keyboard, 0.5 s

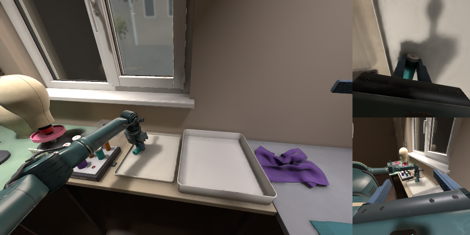R 251 63 143, -87 7 49, 48 -17 86, 110. L -200 473 489, 6 99 13, 90 0 -44, 27. Base. Camera 493, 0 50 87, 100 0 0

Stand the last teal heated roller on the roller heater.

L> d4 r65 w3 i9 l13 x26
